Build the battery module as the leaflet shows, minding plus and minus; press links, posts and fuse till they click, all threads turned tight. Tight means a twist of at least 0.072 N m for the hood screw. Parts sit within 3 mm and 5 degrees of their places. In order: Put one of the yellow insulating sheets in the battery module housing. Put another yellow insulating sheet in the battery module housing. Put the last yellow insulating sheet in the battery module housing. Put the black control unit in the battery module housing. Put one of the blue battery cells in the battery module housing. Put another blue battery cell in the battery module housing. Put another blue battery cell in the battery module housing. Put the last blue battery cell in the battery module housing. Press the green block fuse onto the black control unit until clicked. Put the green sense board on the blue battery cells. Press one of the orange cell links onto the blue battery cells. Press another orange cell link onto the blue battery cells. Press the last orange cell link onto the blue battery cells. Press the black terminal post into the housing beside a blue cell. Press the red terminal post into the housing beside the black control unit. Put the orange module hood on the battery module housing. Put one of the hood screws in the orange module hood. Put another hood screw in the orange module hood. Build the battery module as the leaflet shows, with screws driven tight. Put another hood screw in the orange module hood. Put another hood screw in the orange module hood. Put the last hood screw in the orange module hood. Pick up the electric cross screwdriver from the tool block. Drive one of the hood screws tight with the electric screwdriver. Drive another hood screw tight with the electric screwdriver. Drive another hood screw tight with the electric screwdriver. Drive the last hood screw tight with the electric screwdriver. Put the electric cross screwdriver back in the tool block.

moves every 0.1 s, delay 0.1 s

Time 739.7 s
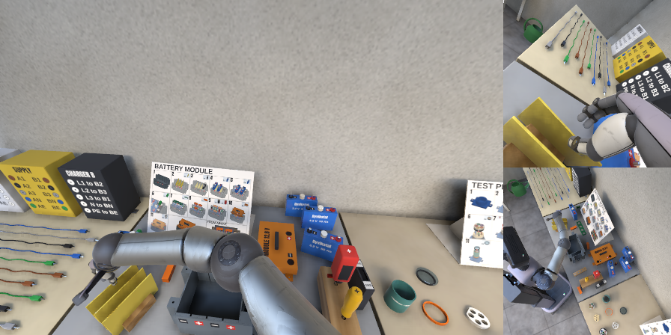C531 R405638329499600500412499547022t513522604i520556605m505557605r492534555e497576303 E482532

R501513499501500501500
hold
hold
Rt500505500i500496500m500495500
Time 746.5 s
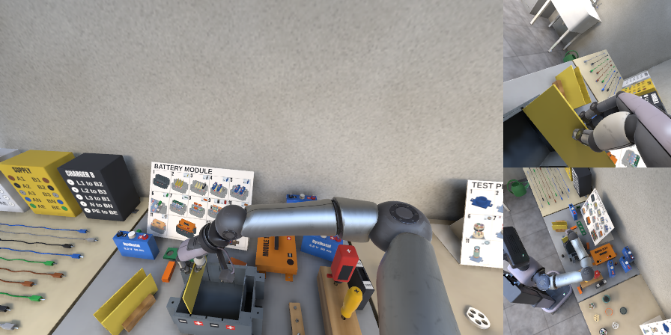C531 R467619326495599509400495502000t513534604i520545605m504544605r492536547e564565310 E482532

R499504498499500500500
R499503498
R499503500497500500500
R499503501496500500500
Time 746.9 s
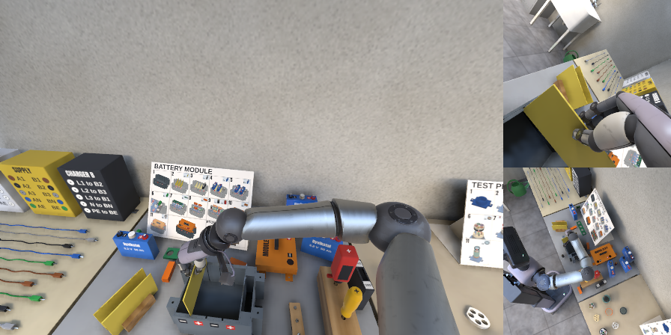C531 R467620325495599509400495502000t513534604i520545605m504544605r492536547e564565311 E482532

R500504503496500500500
R500505503496500500500
R500504503497500500500
R499503501
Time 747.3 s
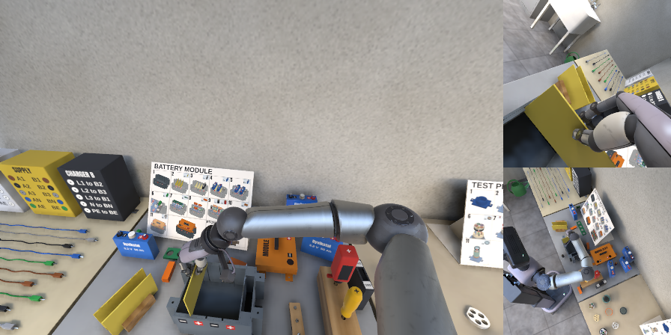C531 R467622326495600504400495502000t513534604i520545605m504544605r492536547e564567311 E482532

hold
hold
hold
R499509499
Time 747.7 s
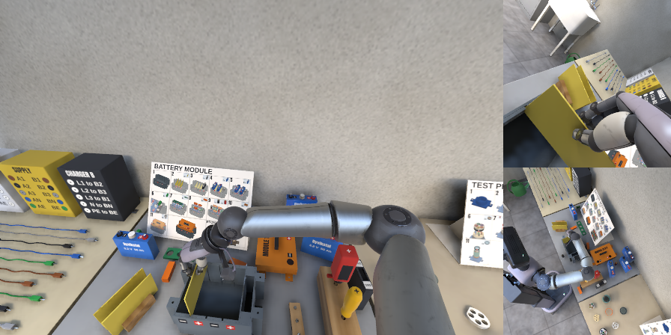C531 R467623326495600502400495502000t513534604i520545605m504544605r492536547e564567311 E482532

R499520499499501500500e499511502
R499531499
R499535499
R499536499
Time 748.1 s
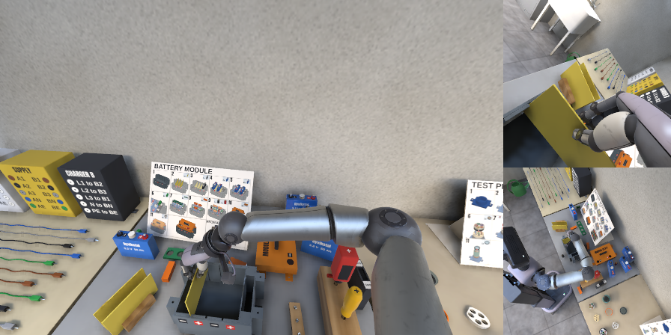C531 R467627327495600502400495503000t513534604i520545605m504544605r492536547e563570312 E482532

R499536499
R499530499
R499523499t499510497i499496499m501495498
R499513499t500503499i500499500m500498500
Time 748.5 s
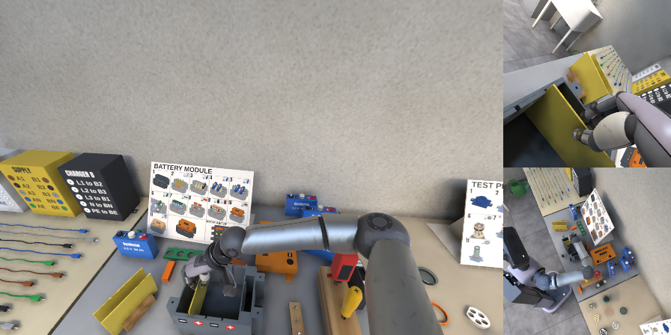C531 R467640327495600501400495503000t513534604i520545605m504544605r492536547e561574313 E482532

Rt500499500i500501500m500501500
Rt500498500i500502500m499502500
Rt500497500i500504500m499504500
Rt500496500i500505500m499505500
